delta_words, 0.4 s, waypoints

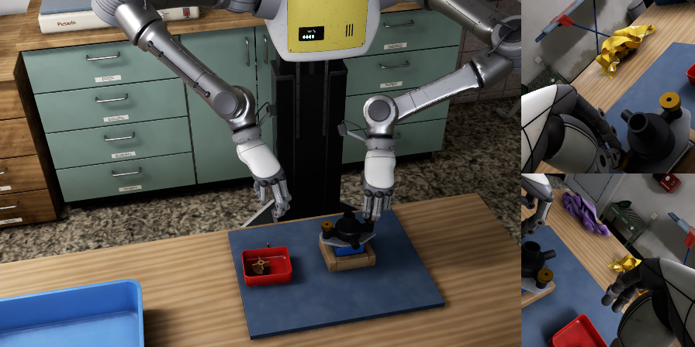R -6 862 1060, 0 100 0, 51 0 -86, 59, tips 12 13 134, 26 88 135, 7 89 135, -11 43 71. L 224 919 1080, 0 100 1, 8 -1 100, 0, tips 18 -47 132, 25 -57 133, 7 -57 133, -11 -44 65. Base. Camera 1061, -2 59 80, 100 3 0

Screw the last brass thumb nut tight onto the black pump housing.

R right 0 open 1t500500500i500500500m500500500r500500500 L right 2 down 5 away 3 cw 55 open 1t499504501i500498501m500496501r500498499 B500500500
